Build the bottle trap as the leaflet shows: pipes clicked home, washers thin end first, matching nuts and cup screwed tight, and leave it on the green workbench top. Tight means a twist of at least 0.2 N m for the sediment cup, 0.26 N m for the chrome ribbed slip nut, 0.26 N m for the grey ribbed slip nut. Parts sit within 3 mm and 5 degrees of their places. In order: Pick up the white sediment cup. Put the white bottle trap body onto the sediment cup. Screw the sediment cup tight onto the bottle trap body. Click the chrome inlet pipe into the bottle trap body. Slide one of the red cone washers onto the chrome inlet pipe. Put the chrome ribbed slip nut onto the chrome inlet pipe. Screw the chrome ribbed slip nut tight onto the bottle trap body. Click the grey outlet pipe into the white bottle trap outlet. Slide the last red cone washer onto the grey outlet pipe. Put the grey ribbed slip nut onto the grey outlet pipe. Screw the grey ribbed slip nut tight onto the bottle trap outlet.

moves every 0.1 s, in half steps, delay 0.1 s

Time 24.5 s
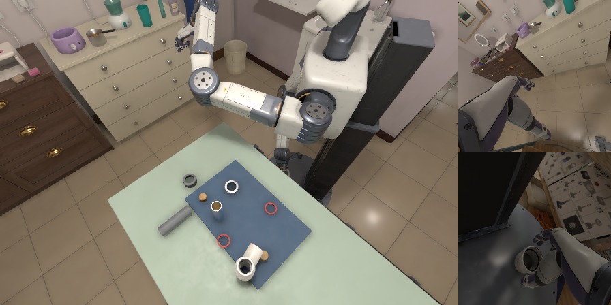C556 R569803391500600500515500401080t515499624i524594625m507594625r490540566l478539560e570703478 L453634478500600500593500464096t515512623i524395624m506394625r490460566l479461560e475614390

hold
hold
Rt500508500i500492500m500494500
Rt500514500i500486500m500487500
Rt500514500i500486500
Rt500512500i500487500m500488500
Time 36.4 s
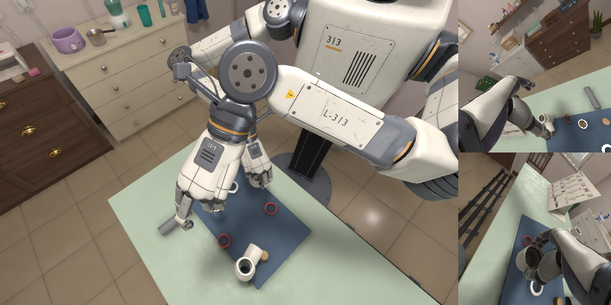C556 R515652331500600500543500410050t514514624i524579625m506579625r490543556l478542551e456613419 L484589288500600500557500582096t515512623i524395624m506394625r490460566l479461560e574569289

R500484500 L510502498506496501500t500494501i500508501m500507500
R500464500 L525504493515490503500t500488501m500512500
R499442494 L542506485524482505500t500492501i500507501e535502474
R496424491 L554508485532478506500t500494500i500504500m500505500e552490467
R493404487 L563508481538472506500t500496501i500504500l500500499e566492462
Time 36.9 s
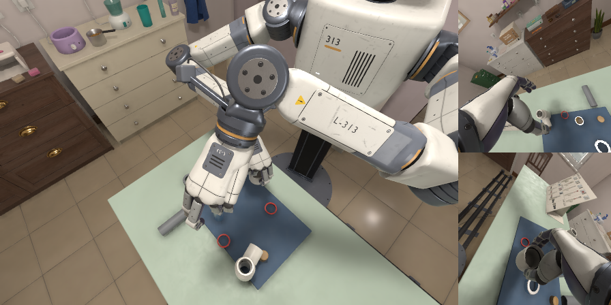C556 R515646331500600500543500410050t514513624i524579625m506579625r490543556l478542551e455610418 L488590287498600509552494585084t515502624i524402625m506404625r490460566l479461560e578570286

R495390485500500498500 L571508479542470507500t500490501i500506500m500504500r500500498l500500498e569516461
R502390479491500486500 L577510478546468507500t499500500i500501500m500501500r499500500l500500499e572534462
R513402473479500470500 L579512479546468507500t500502499i500499500e575544466
R521430463467500452500 L577512480546468507500m500498500r500500501e575544470
R527458455459500441500 L576514480546468507500
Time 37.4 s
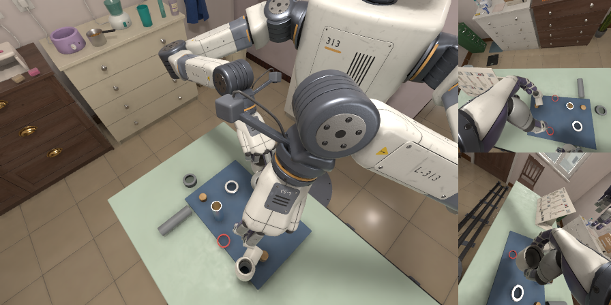C556 R516620326510599493542489410050t514514624i524579625m506579625r490543556l478542551e452603413 L505592283484590542530464588076t515499625i524407626m506407625r490460565l479461559e596575277

R528474447453500434500 L576514480546468507500t500501500
R529478443453500432500 L577516480546468507500
R528478439453500434500 L577514480546470507500
R530480437453500434500 L578516482546468507500
R529482435454502436500 L576514484544468507500
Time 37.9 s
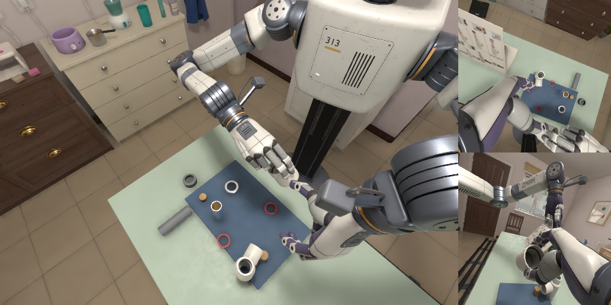C556 R526609310562566458520435427050t514513624i524579625m506579625r490543556l478542551e462624418 L526595279461563568509430570080t515501624i524406626m506406625r490460566l479461559e621590272

R529484435456502436500t503541488i497478495m501480494 L574516484544470507500
R529484435457502440500 L576514484544470507500
R533486436459504443500 L578516484544470507500
R545486440471502457500 L579514486545468509500e604526527
R556486447482502475500 L577516488545468509500
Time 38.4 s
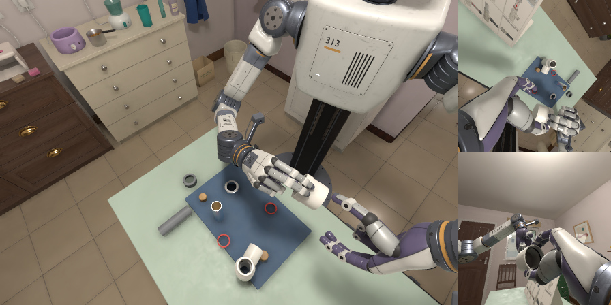C556 R533603295581514444482414453051t513513624i524578625m507580625r490543556l478542551e495653406 L542597276440535572499410543080t515501624i524406626m506406625r490460566l479461559e640598275

R553488458494500489500 L569514490540472506500e589522536
R544492468499500496500t506541488m499480494 L560512492536476505500e575520535
R530494475 L547510492532480506500
R521496485 L540508494526484505500
R512498491 L530506496517488503500
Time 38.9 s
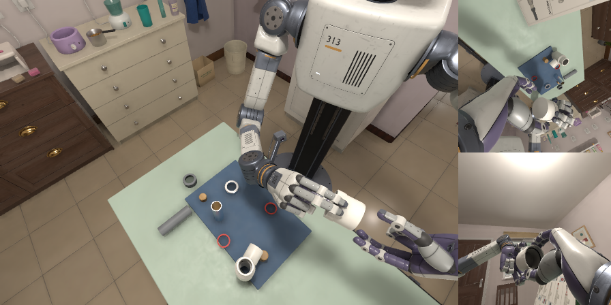C556 R545600285582500443472413459051t514513624i524578625m507579625r490543556l478542551e513656394 L559599273422506562499400508080t515501624i524406626m506406625r490460566l479461559e664603285

R507498496 L520504496511492502500
L510502498506496501500
hold
L502502500502498500500
hold
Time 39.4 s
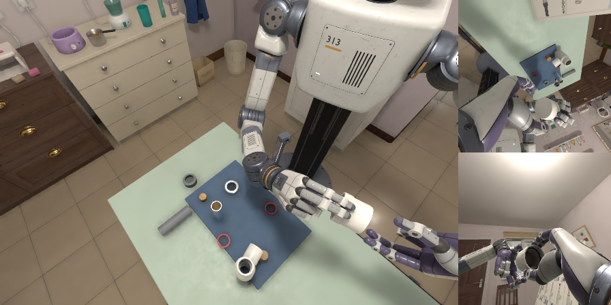C556 R546600284582500443472413459051t514513624i524578625m507579625r490543556l478542551e513656393 L563600272418500558500400501080t515501624i524406626m506406625r490460566l479461559e668602287

hold
hold
hold
L488500511
L475500519500498500500
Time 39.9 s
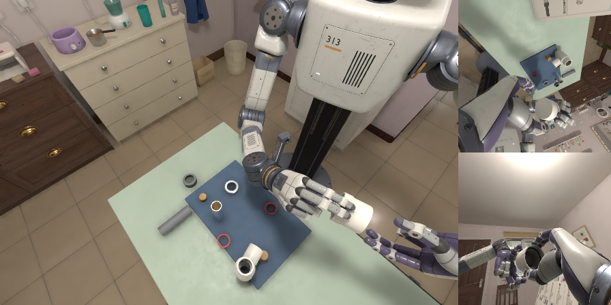C556 R546600284582500443472413459051t514513624i524578625m507579625r490543556l478542551e513656393 L563600272418500557500400500080t515501624i524406626m506406625r490460566l479461559e669602287

L463500528
R500500500 L461500527
L468500523
L477500515
L489500508
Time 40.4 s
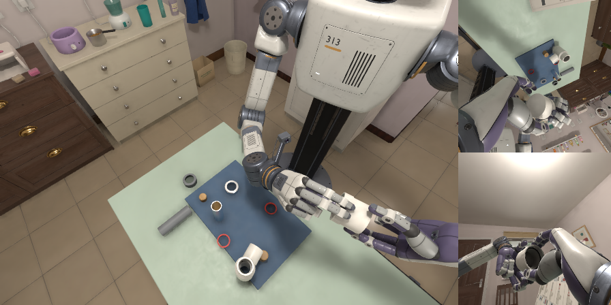C556 R546600284582500443472413459051t514513624i524578625m507579625r490543556l478542551e513656393 L554600278417500556500400500080t515501624i524406626m506406625r490460566l479461559e664604285

hold
hold
Lt500493500i500505500m500506500
Lt500487500i500511500m500512500
Li500511500m500512500
Lt500488500i500511500m500512500
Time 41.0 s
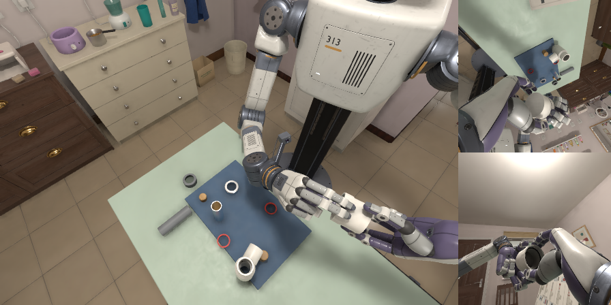C556 R546600284582500443472413459051t514513624i524578625m507579625r490543556l478542551e513656393 L554600279417500556500400500069t515495624i524411626m506411625r490460566l479461559e663605285

Lt500489500i500512500m500512500
Lt500495500i500512500m500512500
Lt501494499i499502499m500502499
Lt502477496i499507498m500507497r500500498l500499498
L498498500t503462490i498514497m500513495r500500497l501500497
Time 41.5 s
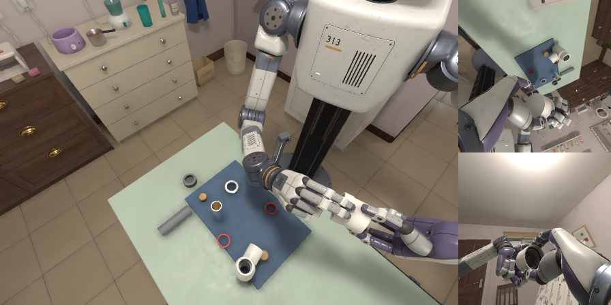C556 R546599284582500443472413459051t514513624i524578625m507579625r490543556l478542551e513656393 L554600279417500556500400500050t515488624i524422626m506423626r490460566l479461559e663605285

Lt503461489i498518497m500517494
Rt506541488 L500500500t504460488i498522496m500521494r500500497l501499497
Lr500500497l501499498
Ll500500498
Lt504460487r500500497l500500498
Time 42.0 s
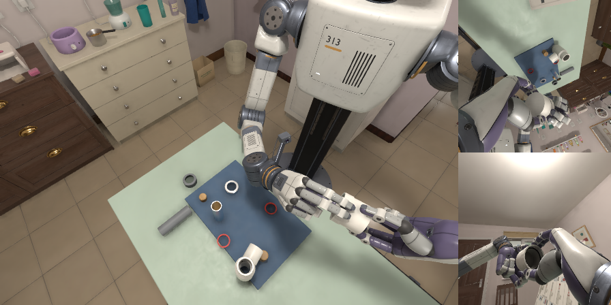C556 R546600284582500443472413459051t515513624i524578625m507579625r490543556l478542551e513656393 L554600279417500556500400500047t515485624i524422625m506423625r490460561l479460555e663605285

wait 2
Rt502522497i499489499m499489498 Lr500499498l500499498
Rt499500500i500499500m500499500
Rt500498500i500502500m500502500
Rt501497500i500504500m501504500 Lr499499499l500499499
Rt501490499i500511500m500510500r500499502l500499501
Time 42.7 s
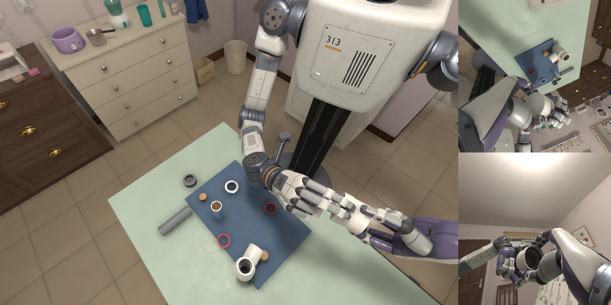C556 R546600284582500443472413459056t514510624i524581625m507582625r490543556l478542551e513656393 L554600279417500556500400500047t515485624i524422625m507422625r490459557l478459551e663605285

Rt501486499i500516500m500516500r500497503l501497503
Rt500491500i500509500m500510500r500498506l501498505 Lm499521493r500499499
Rt500498500m500503499r500499504
R491500504r500500503l500500502
R477500515i500499500r500500502l500501503
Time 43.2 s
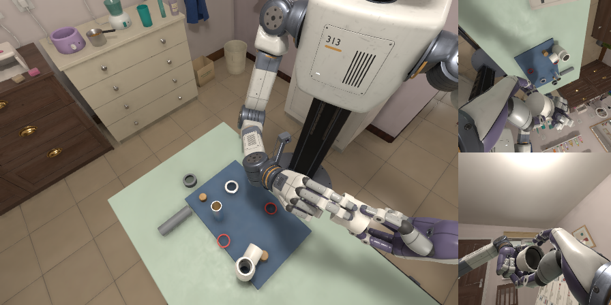C556 R546600284582500443472413459079t515500624i524593626m507594625r490540561l479539555e513656393 L553600279417500556500400500047t515485624i524422625m506423625r490458556l478458551e663605285

R457502521505502505500t500507501i500496500m500495501r500500505l500500504e450494527
R437508523515502513500m500494501r500500504e405476534
R430514507528502527500t500506500i500496500e349440530 L505500495
R437522483543502540500i500496500m500496500e308386512 L519500486
R441528463553504550500t500499500i500501500m500500499e308346489 L535500474
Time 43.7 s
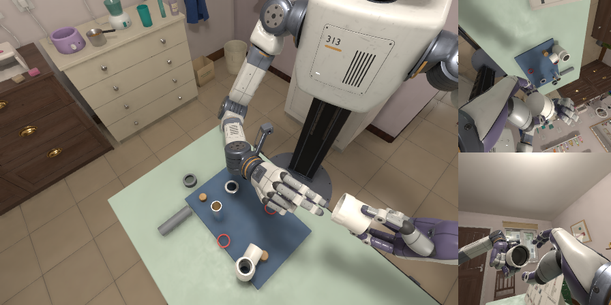C556 R534602287580519443482417448066t515507625i524589626m507587626r490540566l478539559e496651399 L554600278417500556500400500047t515485624i524422625m506423625r490458556l478458551e663604285

R442530455556508554500t500506500i500496500m499495499r500500499l501500499e347330473 L544498468500502500500
R443530453557510556500t500501500i500501500m500499500r499500500l501500500 L540498469
R443530453557512556500t501508500i500496500m500496500r500500499l500500499 L530498477
R443534451555516556500t500498500i500499500m500501500r500500501l500500501 L518500488500502500500
R445534450553516558500 L509500494
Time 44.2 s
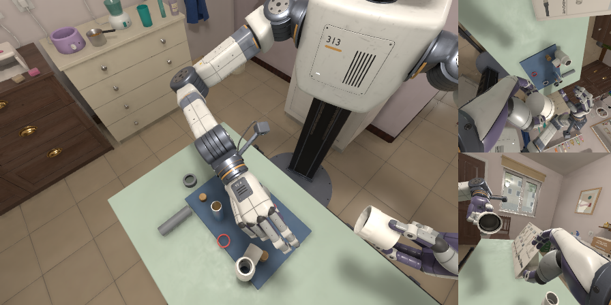C556 R517614275550579464511454412057t515512625i524585626m506583625r490540565l479539559e461608388 L563599272418500557500400500047t515485624i524422625m506423625r490458556l478458551e669602287

R447534452551516559500m500502500
R451534451549516559500 L502500498
R458544458542516553500
R469560468531512540500
R482570481519506525500e529492461
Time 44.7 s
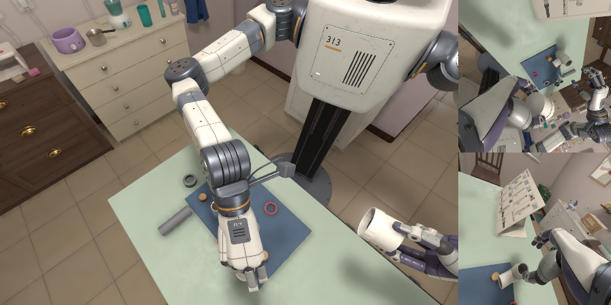C556 R504623266508599494510493401062t515508625i524585626m506585625r490540566l479539560e467592371 L564599271418500558500400500047t515485624i524422625m506423625r490458556l478458551e669602287

R492570491509502512500
R500554498
R502538502
R502520502
R502512500
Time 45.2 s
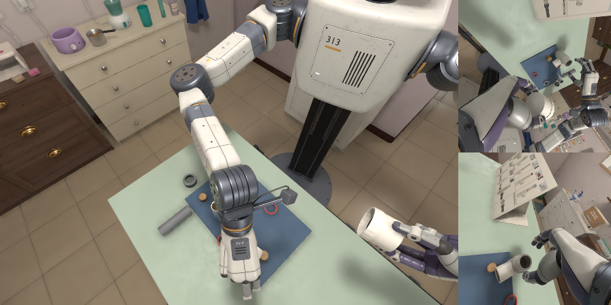C556 R502637265500600500509500400062t515508625i524585626m506585625r490540566l479539560e471594366 L564599271418500558500400500047t515485624i524422625m506423625r490458556l478458551e669602287

hold
R500504500
hold
hold
hold
R498514502
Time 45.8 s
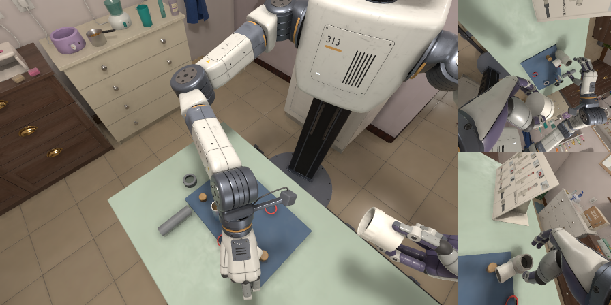C556 R502638264500600500509500400062t515508625i524585626m506585625r490540566l479539560e471595366 L564599271418500558500400500047t515485624i524422625m506423625r490458556l478458551e669602287

R496530503
R496542503
R498542500
R500536500
R500526500
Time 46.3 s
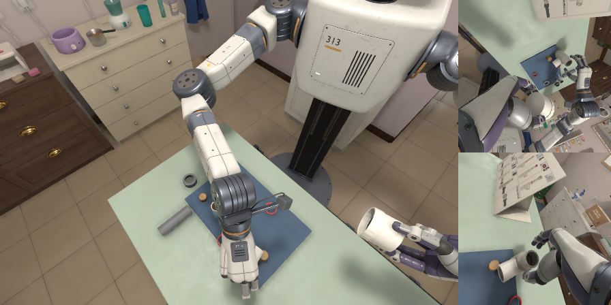C556 R502646265500600500509500400062t515508625i524585626m506585625r490540566l479539560e471599367 L564599271418500558500400500047t515485624i524422625m506423625r490458556l478458551e669602287

R500514500
hold
hold
Rt500506500i500495500m500494500
Rt500512500i500489500m500488500
Ri500489500m500488500
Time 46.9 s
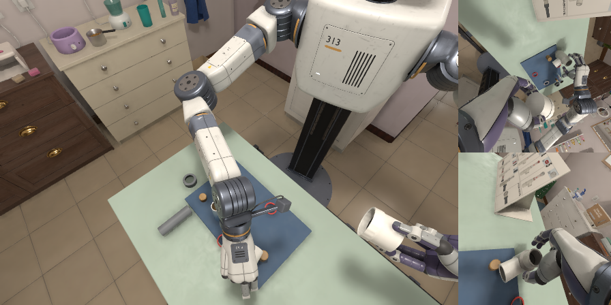C556 R502649265500600500509500400060t515509625i524584626m506584625r490540566l479539560e472600367 L564599271418500558500400500047t515485624i524422625m506423625r490458556l478458551e669602287

Rt500511500i500488500m500488500
Rt500510500i500487500m500488500
Rt500500499i500493500m500494500
Rt501514496i499496498m500495497r500500498l500500498
Rt503531490i498491496m499490494r500500497
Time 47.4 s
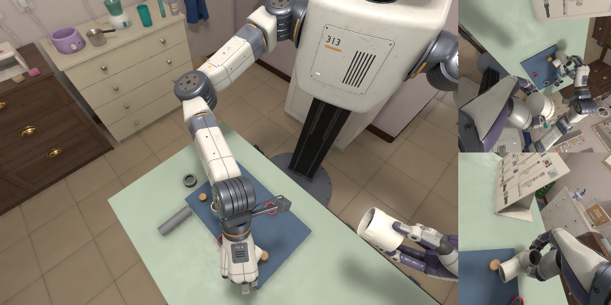C556 R502649265500600499509499400036t515518625i524568626m507569626r490540566l479539560e472600367 L564599271418500558500400500047t515485624i524422625m506423625r490458556l478458551e669602287

Rt504541485i498486495m499485493l501500497
Rt504537486i498484495m499483493r500500497
Rt503537486i498481494m499480492r500500497l501501497
Rt503534488i498482495m500481493r500500497
Rt501526492i498486496m500485495r500500497l500500498
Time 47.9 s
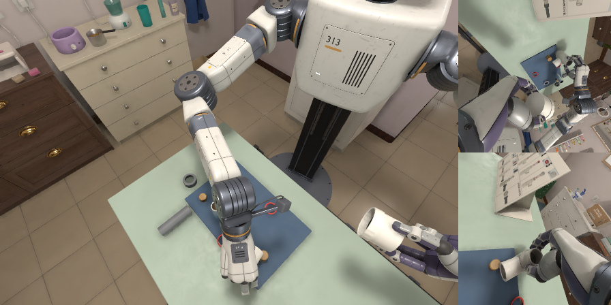C556 R502649265500600500509500400032t516523624i524570625m506571625r490540562l479540556e472600367 L564599271418500558500400500047t515485624i524422625m506423625r490458556l478458551e669602287

Rr500500497l500500498
R500490500l500500498
R500474500r500501497l500501498
R501452504497498496500
R502434512492492491500e477476519
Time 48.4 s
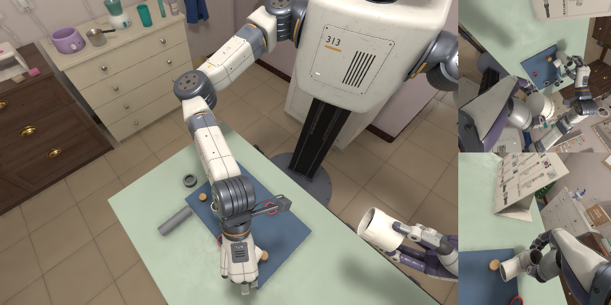C556 R502646265500600499509499400033t515522624i524569625m506571625r490541558l479541553e471599367 L564599271418500558500400500047t515485624i524422625m506423625r490458556l478458551e669602287

R504428528482480481500t502531490i498485496m500484494r499501499l500501499e462490545
R508438545471466469500t503534488i498483495m500482493e453520577
R509448561461456459500t503538486i498481495m500480493r499501499l500501499
R509452563452454457500r500502499
R509452563446454458500i497482494
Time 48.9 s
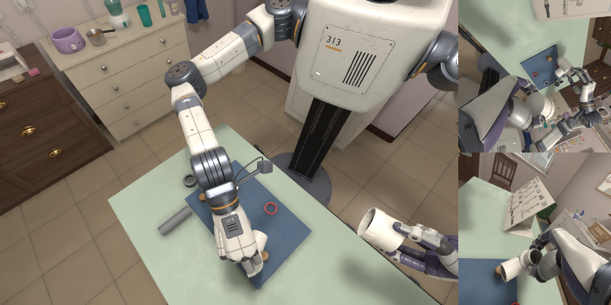C556 R504631273521596483527478406032t515522624i524569625m506571625r490542556l478542551e462601381 L564599271418500558500400500047t515485624i524422625m506423625r490458556l478458551e669602287

R511454563443456461500m499480492
R511454563439460464500
R511456563436464467500
R511458563430466468500
R513458563426470471500
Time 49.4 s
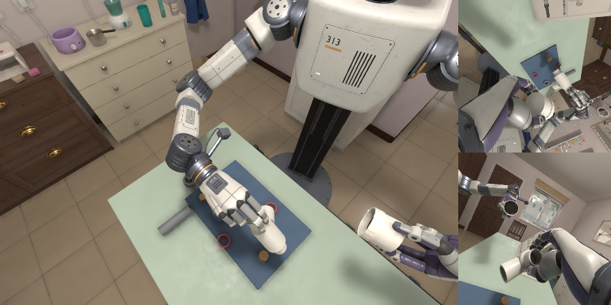C556 R509617289562564454541424449032t514522624i523568625m506571625r490543556l478542551e469629400 L564599271418500558500400500047t515485624i524422625m506423625r490458556l478458551e669602287

R514462558429476472500
R515464554431482474500
R516466548436486477500e565552490 L493500506
R517470541443490481500t505538486e560542485 L481500514
R522472526454492485500e564536472 L466500523
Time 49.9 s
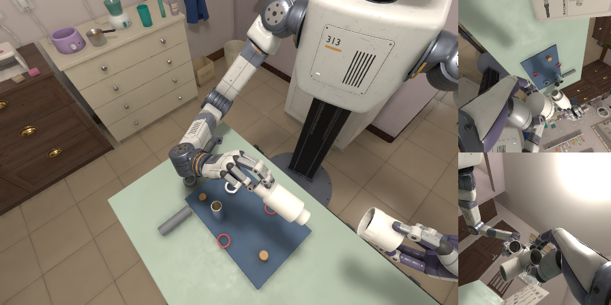C556 R513605302579517442526404508032t514522624i523568625m506571625r490543556l478542551e485645400 L563599272418500558500400500047t515485624i524422625m506423625r490458556l478458551e668602286

R530476506469496490500e560526465 L459500529
R533480493482496494500 L463500526
R527488490491498498500 L473500518
R517494492 L484500513
R509496494 L491500508
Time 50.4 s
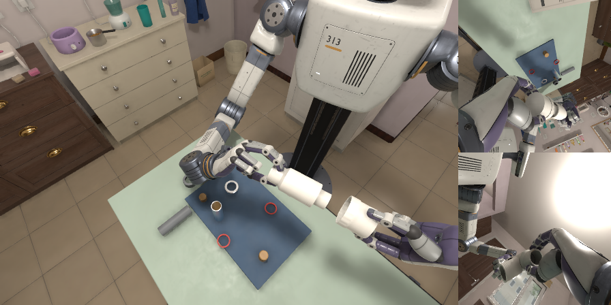C556 R519600303582500442520406528032t514522624i523568625m506570625r490543556l478542551e494648394 L555599277418500558500400500047t515485624i524422625m506423625r490458556l478458551e663604285

R505498497 L495500503
hold
L500500500
hold
hold
hold
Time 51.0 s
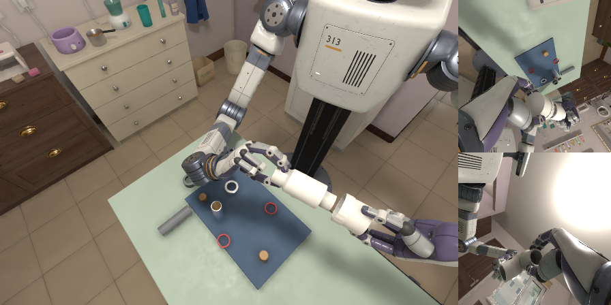C556 R520599302582500442520406528032t514522624i523568625m506570625r490543556l478542551e495648393 L554599278418500558500400500047t515485624i524422625m506423625r490458556l478458551e663604284

R500500500500500498500
R504498499500502498500
R510498498500504498500
R512498498500504500500
R511500496
R511500492
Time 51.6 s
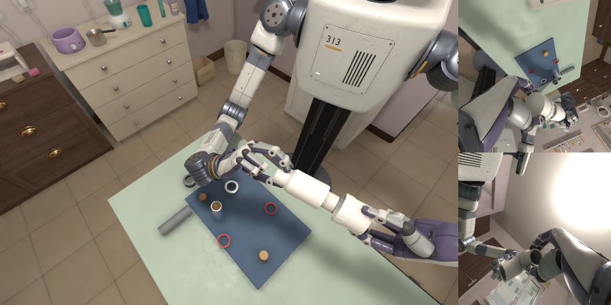C556 R522599302580499441520406528032t514522624i523568625m506570625r490543556l478542551e496649394 L554599278418500558500400500047t515485624i524422625m506423625r490458556l478458551e663604284

R511500492
R511500492
R511500494
R511500494
R511500494
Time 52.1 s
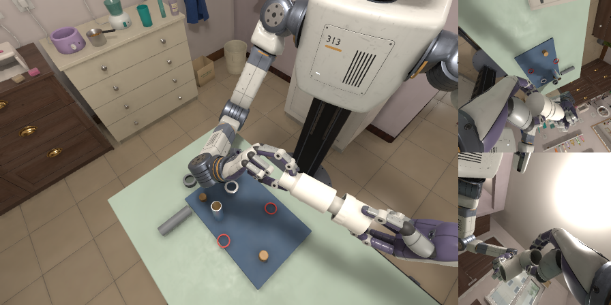C556 R524599300580499441520406528032t514522624i523568625m506570625r490543556l478542551e497649392 L554600278418500558500400500047t515485624i524422625m506423625r490458556l478458551e663604284

R511500492
R509500492
R509498494
R511498494
R511500494
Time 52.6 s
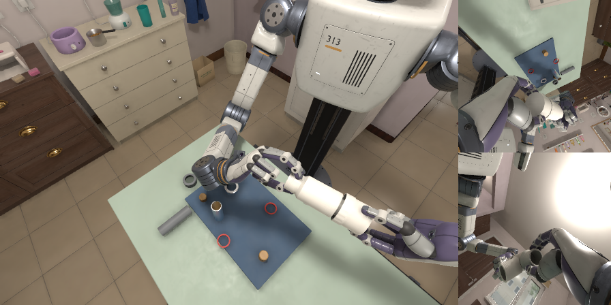C556 R527599298580500441520406528032t514522624i523568625m506570625r490543556l478542551e499649391 L554600278418500558500400500047t515485624i524422625m506423625r490458556l478458551e663604284

R511500492
R509500494
R509500494
R500500500t506538486i498483495 L500500500
hold
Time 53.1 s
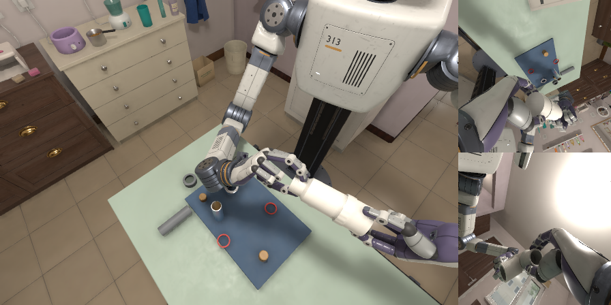C556 R529599297580499441520406528032t514522624i523568625m506570625r490543556l478542551e500649390 L554599278418500558500400500047t515485624i524422625m506423625r490458556l478458551e663604285

hold
hold
hold
hold
R502500500519500486500
R504498499540500469500
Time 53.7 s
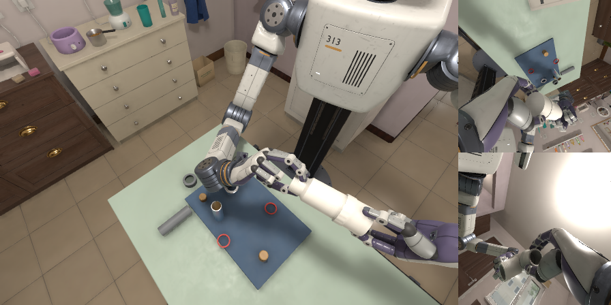C556 R528599297580499441520406528032t516522624i524568625m506570625r490543556l478542551e500649390 L554599278418500558500400500047t516485624i524422626m506423625r490458556l478458551e663604284

R506498499566500453500e509526561
R505496497582500442500
R505498497590502434500t503538485m499480491e463506585
R505496497592502432500
R505496497590500434500
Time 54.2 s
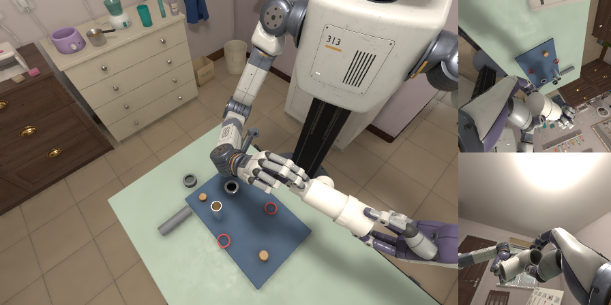C556 R529599296580501441481406472032t516522624i524568625m506570625r490543556l478542551e498653404 L555599278418500558500400500047t516485624i524422625m506423625r490458556l478458551e663604285

R504496499587500437500
R502500500573502448500e348362514
R498504498559504459500
R502502498550502467500
R504502497547500470500e432382476
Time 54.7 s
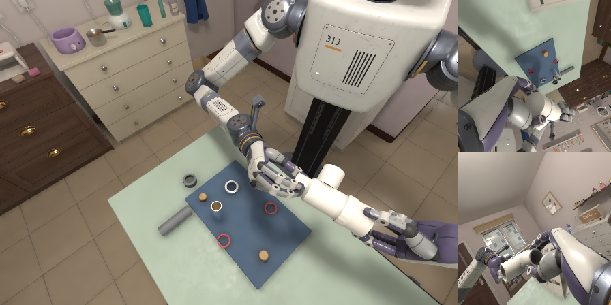C556 R529598296581501441446461425032t514522624i524568625m506570624r490543556l478542551e466629413 L554599278418500558500400500047t516485624i524422625m506423625r490458556l478458551e663604285

R504500497543498471500
R502500498537498474500e444348467
R502500500536498476500e456336464
R502500500534500478500e470326463
R504498497536500478500e489324459 Le498502498
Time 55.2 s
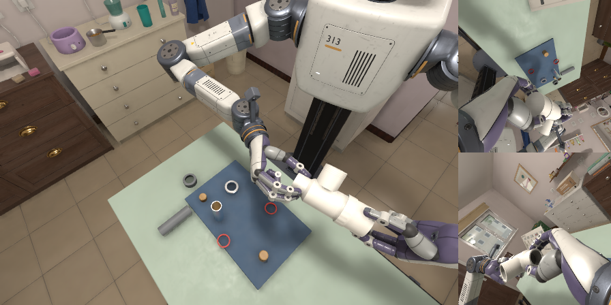C556 R529599296581501441441503419032t514522624i524568625m506570624r490543556l478542551e452597406 L554599278418500558500400500047t516485624i524422625m506423625r490458556l478458551e663604285

R502498498536498476500e508324461 Lt502460487r500499500
R500500498539498473500e527324464
R500500498543500471500e540334469
R498498498547500470500
R498498500552500467500
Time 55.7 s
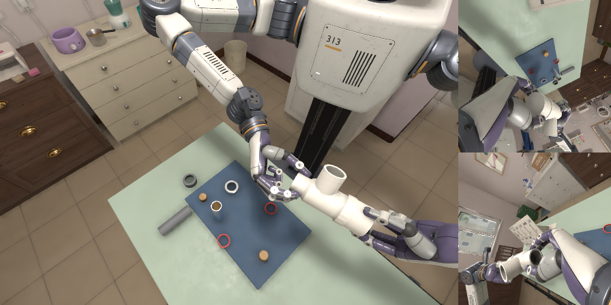C556 R528599296581501442447541426032t514522624i524568625m506570624r490543556l478542551e455556398 L554600278418500558500400500047t515485624i524422625m506423625r490457556l478458551e663604285

R496500501568498453500
R494500501578498445500
R494500501573500448500
R496500501555500462500e500500500
R496500501532500479500
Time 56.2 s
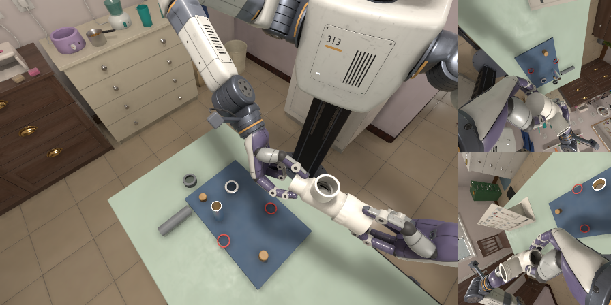C556 R528599296582501443474590464032t514522624i524568625m506570625r490543556l478542551e463537397 L554599278418500558500400500047t515485624i524422626m506423625r490457556l478458551e663605284

hold
hold
Rt505537487m500481492
Rt502518496i499492498m500491497
Rt500499500i500501500m499500500
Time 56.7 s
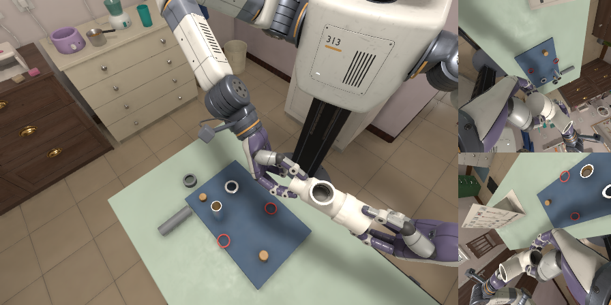C556 R527599296582502443482596478032t514522624i524568625m506570625r490543556l478542551e463537397 L554599278418500558500400500047t515485624i524422626m506423625r490457556l478458551e663605284

Rt500498500i500502500m499502500
Rt500496500i500504500m500504500
Rt500489500i500511500m501511500r500498502l500499502 L502500500
Rt500491500i500511500m501512500r500499504l500499503
Rt501495500i500508500m500508500r500498507l501498505
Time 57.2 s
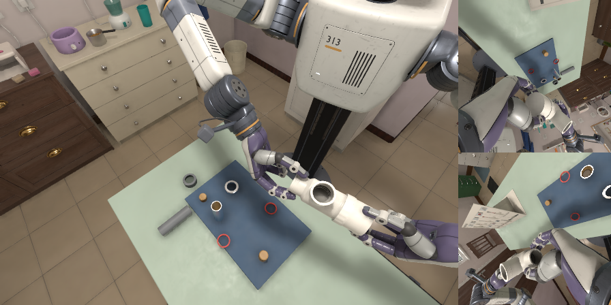C556 R527599296582502443482596477053t514512624i524579625m506581625r490542558l478541553e463537397 L554600278418500558500400500047t515484624i524422625m506423625r490457556l478458551e663605284

Rt501500500i500502500m500501500l500499503
R502500500488500509500m500497500r500500504l501498503e496504503
R502502502468500523500t500501500r500500502l501499503
R504502501443500541500r500500502l501499503
R504500501424500555500e540452469
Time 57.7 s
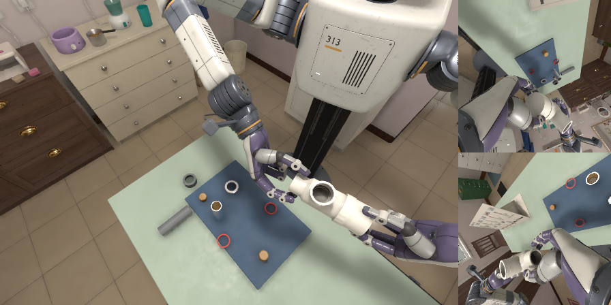C556 R527600296582502443469585459054t515512624i524581625m506581625r490541564l479539558e463536397 L554600278418500558500400500047t515484624i524422625m506423625r490457556l478458551e663605284

R506496501413500561500r500500502e541466451
R509498502405500565500r500499501l500500501e505526448
R504502501404500567500e458600466
R496504501404502567500e434650487
R492500500402502570500e434674508
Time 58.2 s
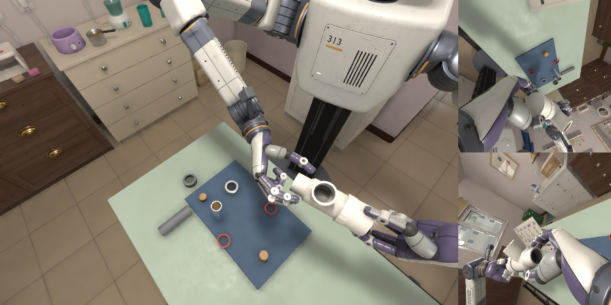C556 R529599296582502443443516419054t515512624i524581625m506581625r490540566l479539560e465540388 L555600278418500558500400500047t515484624i524422625m506423625r490457556l478458551e663604284

R494500501402500570500e449672519
R498500500402500570500e468658521
R498502500402500570500
R496506499404500569500
R498502498404500569500
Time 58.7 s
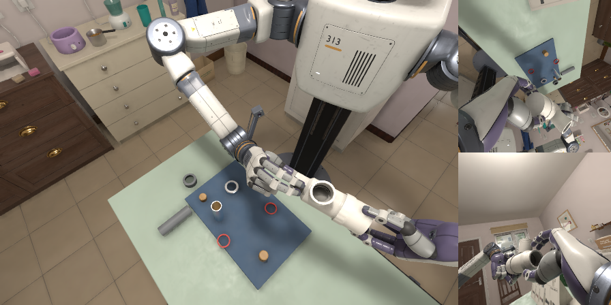C556 R528599297581502441469417455054t515512624i524581625m506581625r490540566l479539560e455579389 L554599278418500558500400500047t515484624i524422625m506423625r490457556l478458551e663604284

R500504498406498569500e521510455
R502500500404498569500
R502500500404498569500e521482455
R500502500406498569500
R500500500406498569500e518464470
